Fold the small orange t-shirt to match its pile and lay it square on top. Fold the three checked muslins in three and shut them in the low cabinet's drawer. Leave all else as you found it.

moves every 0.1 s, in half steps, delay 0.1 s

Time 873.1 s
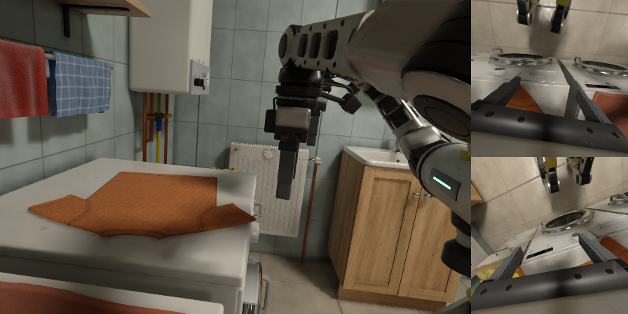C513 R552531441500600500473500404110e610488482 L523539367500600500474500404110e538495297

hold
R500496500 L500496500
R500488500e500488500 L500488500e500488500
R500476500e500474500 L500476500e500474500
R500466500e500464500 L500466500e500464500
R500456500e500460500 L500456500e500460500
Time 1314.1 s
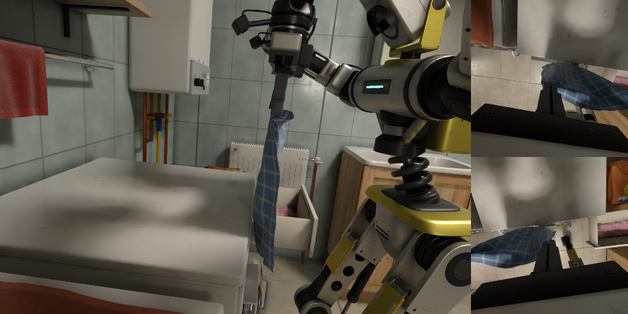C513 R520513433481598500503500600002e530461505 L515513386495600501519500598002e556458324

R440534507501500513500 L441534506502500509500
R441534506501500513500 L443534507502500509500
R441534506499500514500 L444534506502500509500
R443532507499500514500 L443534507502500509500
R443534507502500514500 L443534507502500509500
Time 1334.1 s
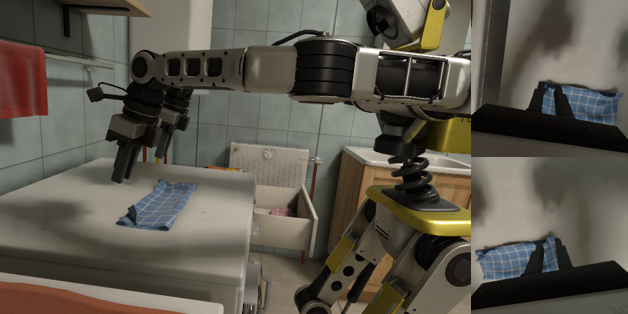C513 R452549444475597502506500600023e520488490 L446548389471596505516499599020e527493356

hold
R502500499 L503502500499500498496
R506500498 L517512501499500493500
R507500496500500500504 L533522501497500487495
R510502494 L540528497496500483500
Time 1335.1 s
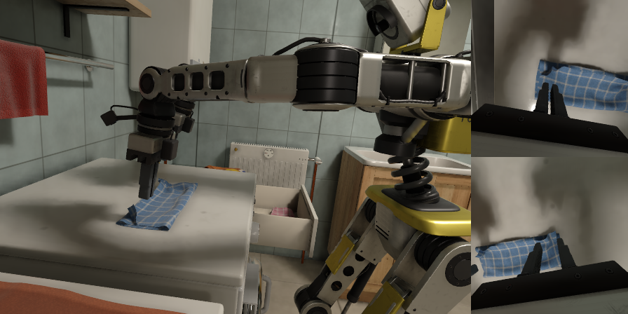C513 R456549441474596502507500600035e520486492 L459560389491600501516500599000e527497354

R511504491501502502500 L503538497499500493500
R511504491 L500536497499500493500
R509504492 L489522499
R508504491500500500505 L476510500
R508506491500502503500 L469502498
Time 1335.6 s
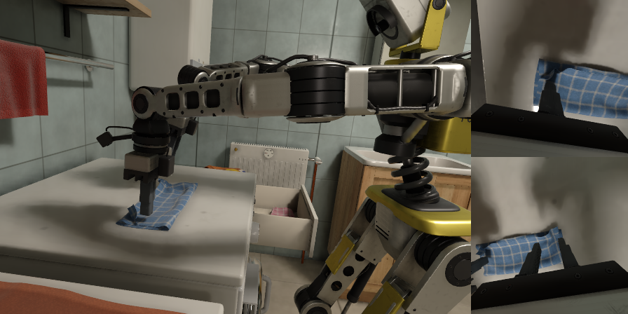C513 R458550439473596503508500600040e520485491 L457566388495600501516500599000e526501362

R508506491 L470502497
R508506493 L472502498501500507500
R508506493500500500504 L470500497502500511500
R506506492 L468500493501500513500
R506506492500502500500 L469500495502500514500
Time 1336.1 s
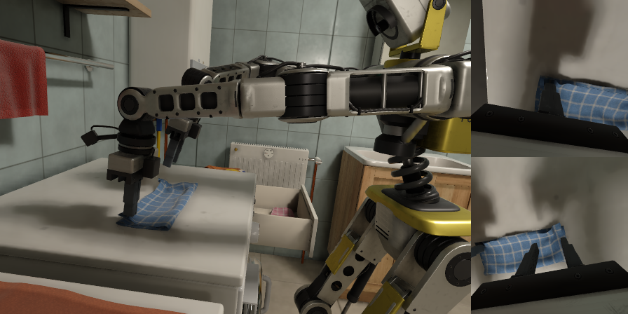C513 R460552436472596503509500600044e520486491 L449566387489599502516500599000e526502375

R505506493 L472500495502500514500
R505504493 L474498491502500514500
R505506493 L481484493502502511500
R505508493501500502503 L490468488502504511500
R503508492501502502500 L497456484502506511500
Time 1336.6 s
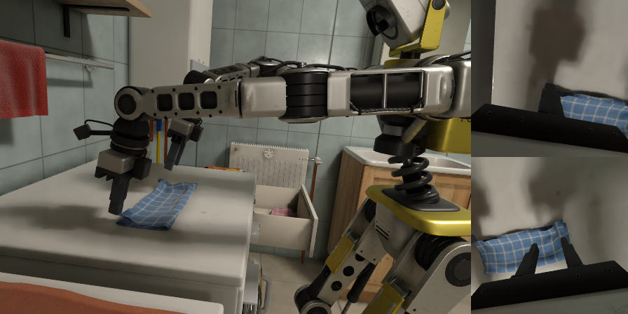C513 R462553435471596503510500599044e520486490 L443563385477597504518500598000e526500367

R505508490 L503452482502506511500
R503508492 L512448484502506511500
R501508492 L534444481504508510500
R498508491 L553442478504508507500
R498510491 L560440477504508507500
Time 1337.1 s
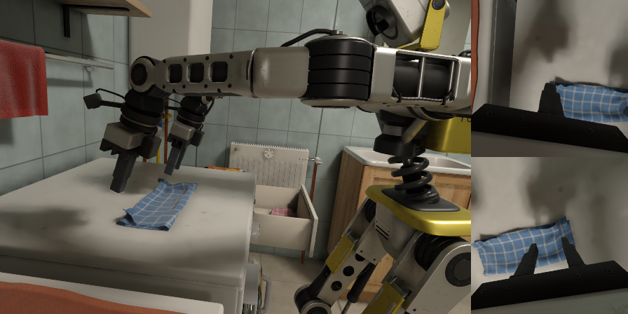C513 R462556432471596504511499599047e519488487 L451547379467594508524500597000e531492342

R498510494 L560440480504510507500
R498508494 L560438480502510506500
R499506493 L551448482501508504500
L529472491
R500502500 L507494499500502500500
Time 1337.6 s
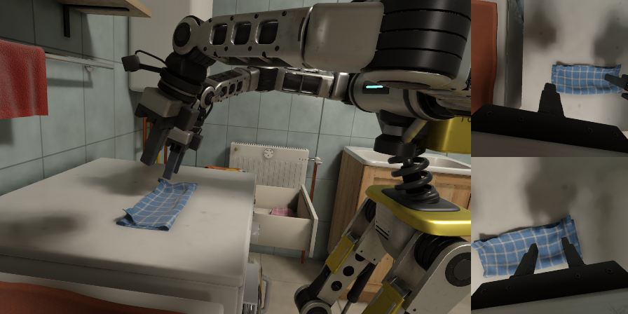C513 R462557431471596504511499599047e519489485 L463535375463592511530500595000e542486326

R498502501
hold
R500512500
R500540500498500501500
R500554500
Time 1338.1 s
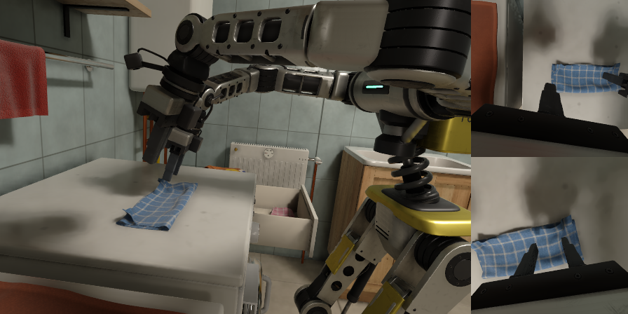C513 R462562431471596503511500599047e519491485 L463535375463592512531500595000e541486326

R498540501
R500522500
R500514500
R504512507
R511506525
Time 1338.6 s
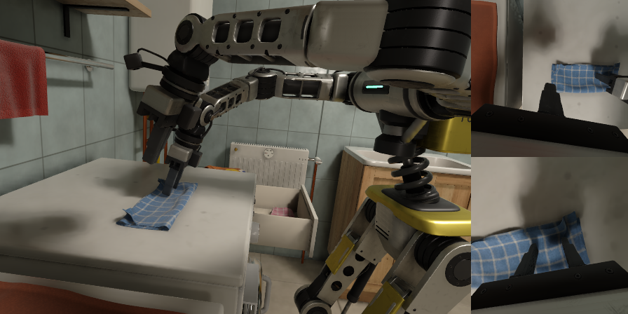C513 R462569431471596503511500599047e519495485 L463535375463592512531500595000e541486326

R517502538499500498497
R520502544
R521502545500500500500
R521502545
R521502545
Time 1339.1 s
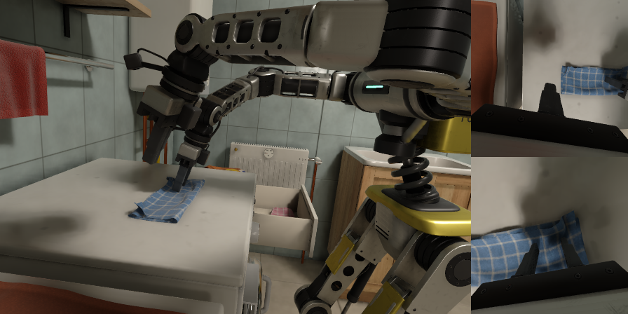C513 R467569443470595503511501599044e521492498 L463535375463592512531500595000e541486326

R520502544
R518502545500500500503
R512502548500500500503
R509502550502500499497
R508502552 L500500500
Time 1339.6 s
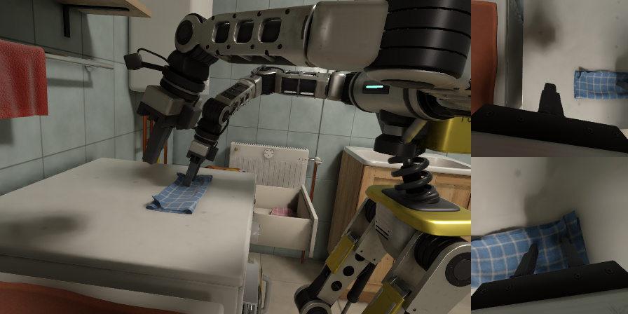C513 R471569455470595503511500599044e524491510 L463535375463592512531500595000e541486326

R508502552
R506502550e520494541
R506502550e521492540
R508502552e520492535
R508502552500500500503
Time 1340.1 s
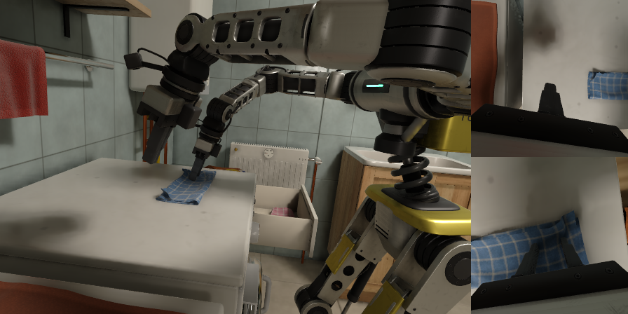C513 R473569469470595503511500599044e530489521 L463535375463592512531500595000e541487326

R508502552499500498503
R508502552499500498497
R508502552
R508502552
R506502550
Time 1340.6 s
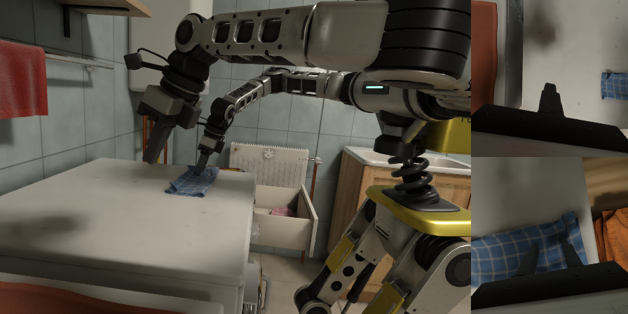C513 R476569483471596502511501599044e537489531 L463535375463592512531500595000e541487326

R505502551
R508502552
R507502544500500500503
R503502524
hold
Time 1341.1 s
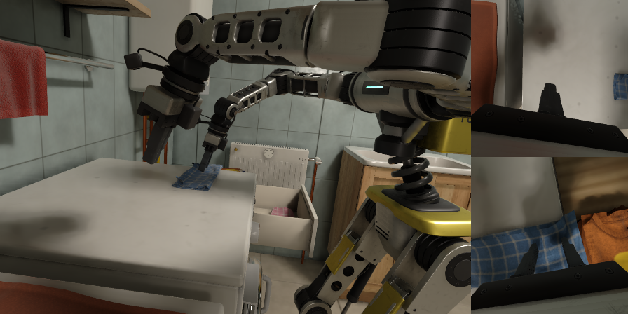C513 R477569494471596502511501599047e543490538 L463535375463592512531500595000e541487326

R500502500502500499497
hold
L500500500
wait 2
R497502505
R496498511501502502503
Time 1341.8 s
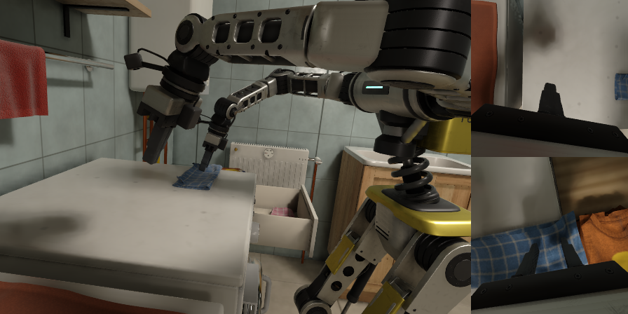C513 R477569495471596503511500599046e543490538 L463535375463592512531500595000e542487326

R499480511500502497500
R499460508498500494500e505478503
R501462510489498491500
R504478517483498486500
R506486522480498483500
